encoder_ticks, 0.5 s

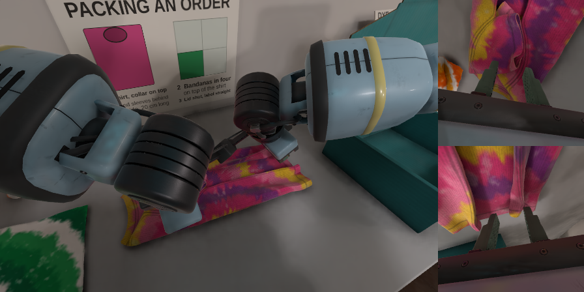R joints 147 19 -113 99 -101 89 -41, 592 -141 37, 39 -39 -83, 84 51 15, 40. L joints 147 21 -102 126 82 -92 38, 451 84 48, 42 19 -89, -81 -37 -46, 40. Torso joints 257. Base. Head 0 42. Camera 242 0 364, 74 0 -67, 0 -100 0
3719,2261,759,3169,895,3063,1582,40,3723,2287,886,3480,2977,1002,2481,40,257,0,0,2048,2046,2525

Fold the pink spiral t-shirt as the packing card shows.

3747,2264,780,3185,946,3112,1581,40,3729,2331,947,3450,3085,1007,2407,40,257,0,0,2048,2046,2526
